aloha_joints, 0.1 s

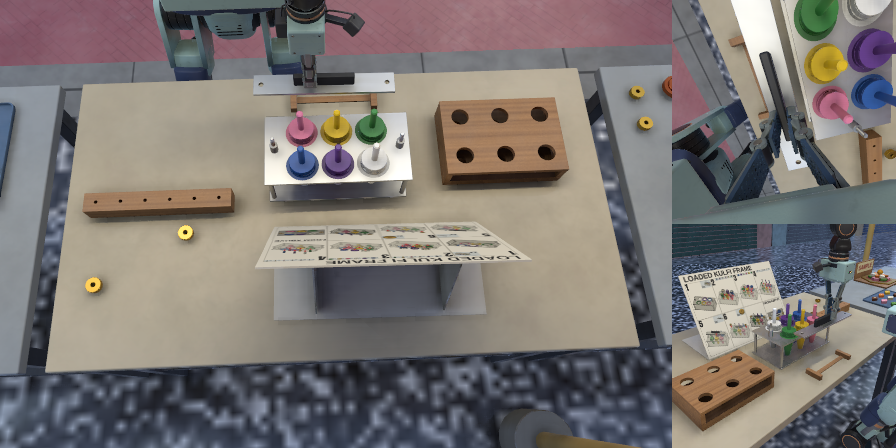R joints -6 12 34 138 -12 33 -39, 275 190 172, 0 0 -100, 100 -2 0, 11. Torso joints 405. Base. Camera 866 207 1022, -32 2 -95, 5 100 1
[-0.103, 0.202, 0.593, 2.405, -0.209, 0.583, -0.689, 0.08, 0.405, 0.000, 0.000, 0.000]

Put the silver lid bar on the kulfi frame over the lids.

[-0.026, 0.165, 0.596, 2.293, -0.146, 0.721, -0.824, 0.05, 0.405, 0.000, 0.000, 0.000]
